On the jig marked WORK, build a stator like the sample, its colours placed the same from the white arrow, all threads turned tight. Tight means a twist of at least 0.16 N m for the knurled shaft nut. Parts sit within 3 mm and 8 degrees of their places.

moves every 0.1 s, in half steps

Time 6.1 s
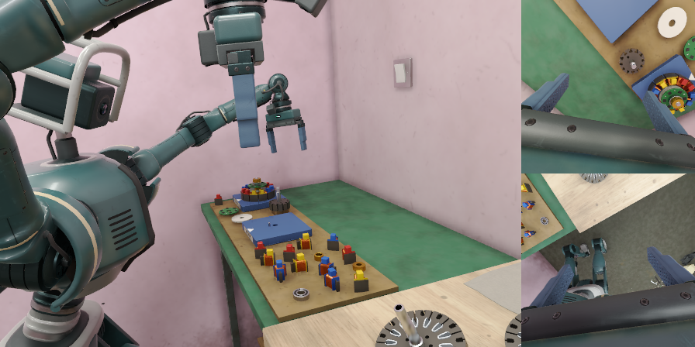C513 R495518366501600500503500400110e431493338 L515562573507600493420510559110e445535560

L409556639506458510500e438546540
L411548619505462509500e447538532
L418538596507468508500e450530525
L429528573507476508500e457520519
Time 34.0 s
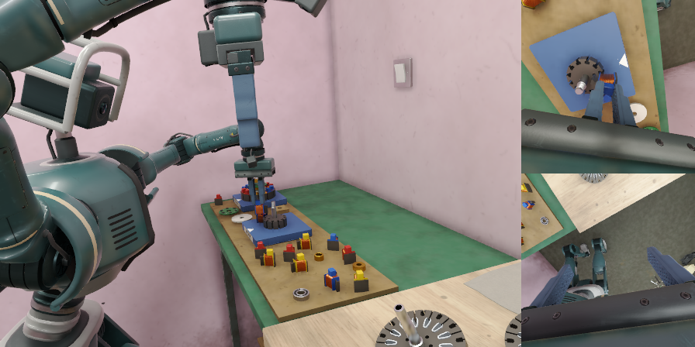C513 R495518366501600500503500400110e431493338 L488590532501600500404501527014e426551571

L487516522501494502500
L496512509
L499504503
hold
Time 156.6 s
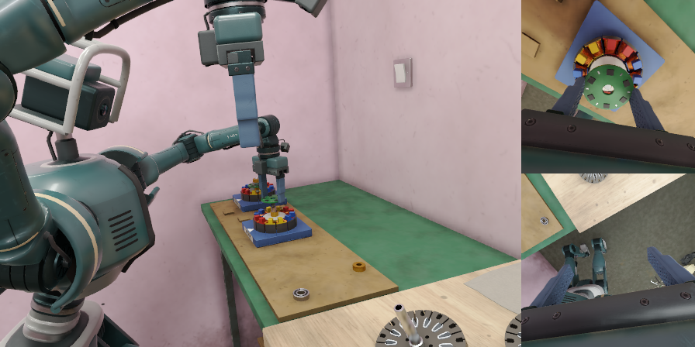C513 R495518366501600500503500400110e431494338 L500589531500600500563500422065e436549567

hold
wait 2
L500502500
L499504498
L497506499500502500500
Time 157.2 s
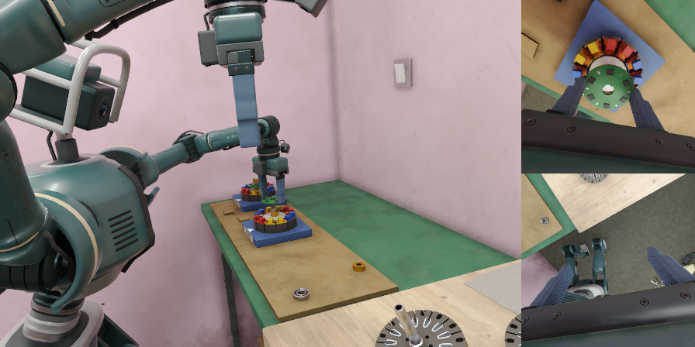C513 R495518366501600500503500400110e431494338 L500590531500600500562500422065e436550567

hold
L500506500
L500508500
L500510500
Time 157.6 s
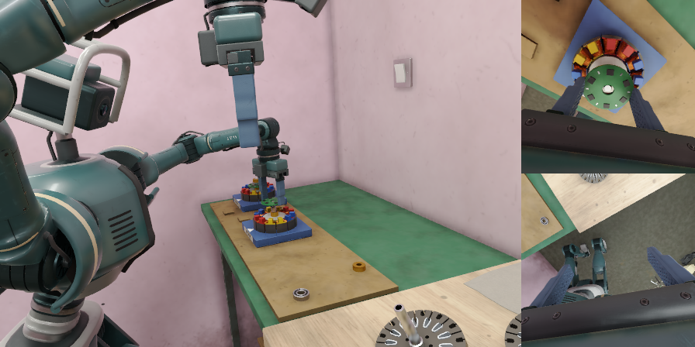C513 R495518366501600500503500400110e431494338 L500591531500600500562500421065e436550567

L500510500
L500512500
L500512500
L500512500
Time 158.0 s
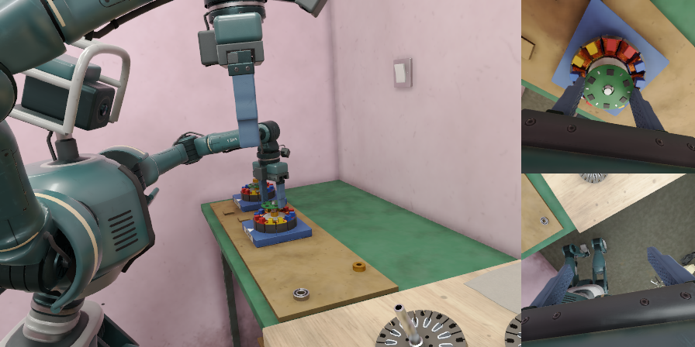C513 R495518366501600500503500400110e431494338 L500593531500600500562500421065e435551567

L500510500
L500510500
L500510500
L500512500
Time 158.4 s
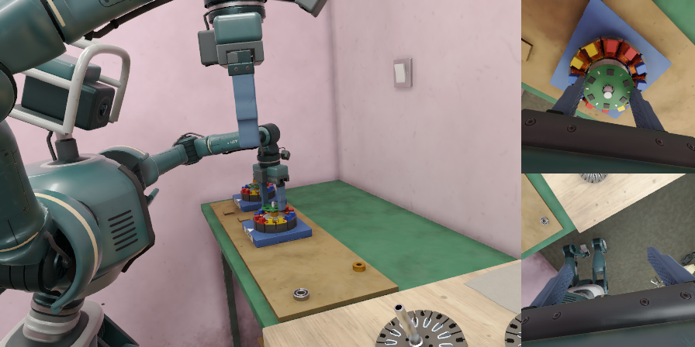C513 R495518366501600500503500400110e431494338 L500595531500600500562500421065e435551568

L500514500
L500510500
L500510500
L500508500
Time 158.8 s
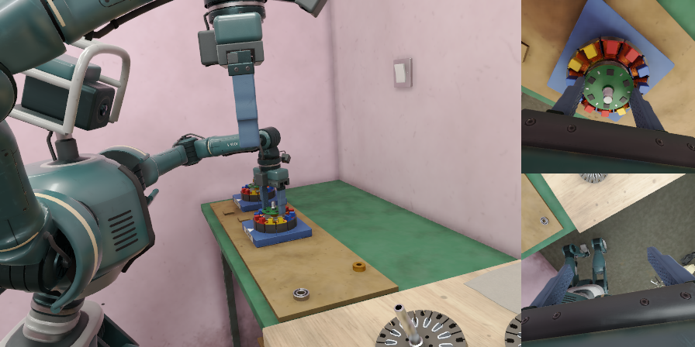C513 R495518366501600500503500400110e431494338 L500597531500600500562500421065e435552568

hold
hold
L500502500500500500513
hold
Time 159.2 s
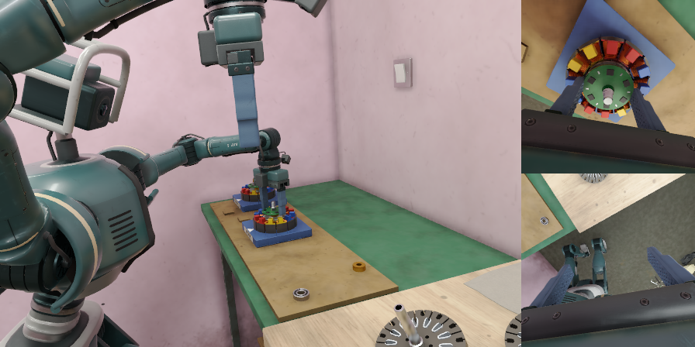C513 R495518366501600500503500400110e431494338 L500598531500600500562500421072e435552568

hold
hold
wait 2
L500492500
L500480500
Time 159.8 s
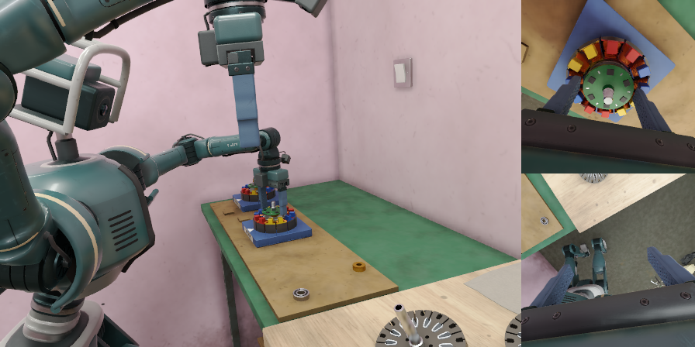C513 R495518366501600500503500400110e431494338 L500597531500600500562500421078e435552568

L501464490
L504450472
L506450445502502499500
L510466415500504500500
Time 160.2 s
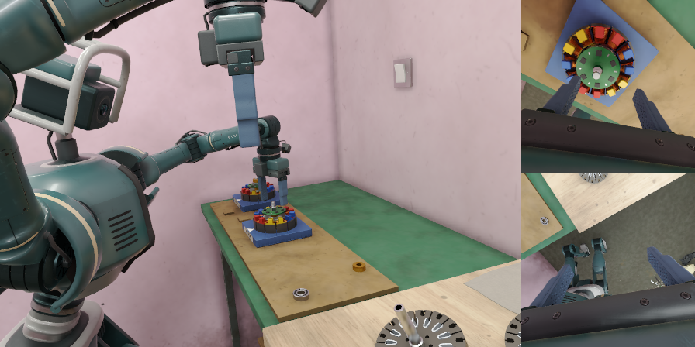C513 R495518366501600500503500400110e431494338 L500588523501600500561500421078e439550566

L512486395500504500500e564480464
L513498390500504500500
L513504390500504500500
L511512391500504500500
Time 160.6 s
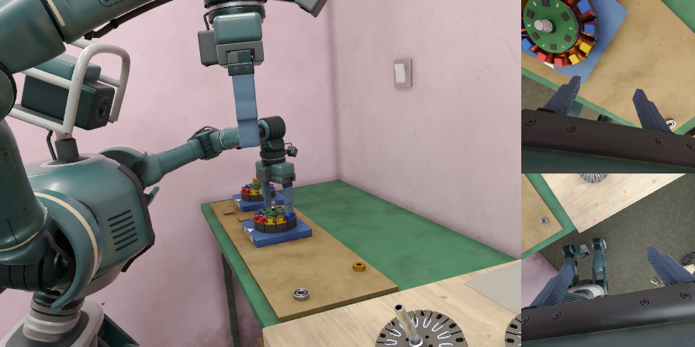C513 R495518366501600500503500400110e431494338 L503588500500600501559500419078e453546557

L512516392500504500500
L512518392500504500500
L514520391498504501500
L512524392498504501500
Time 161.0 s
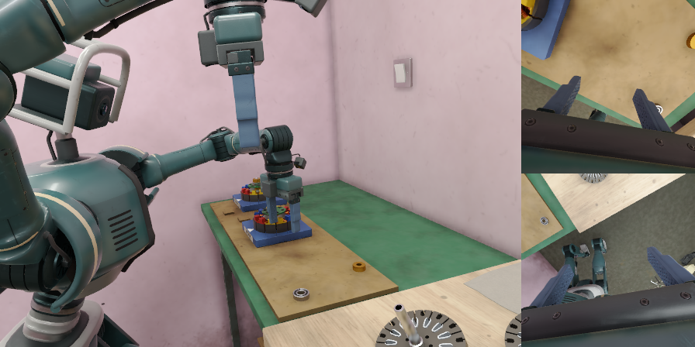C513 R495518366501600500503500400110e431494338 L505592477500600501556501417078e467546543

L512528392499504498500
L512528395499504498500e548502420
L512532395499504498500e543504416
L513538397500504500500
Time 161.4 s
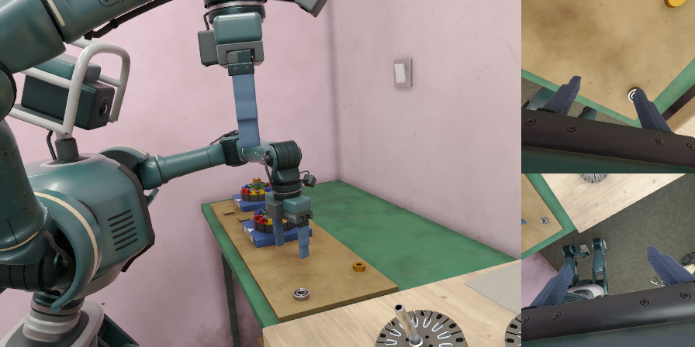C513 R495518366501600500503500400110e431494338 L507598455500600500554500416078e477547526

L511542405500504500500
L510540419499504498500
L507538438
L505536462500502500500
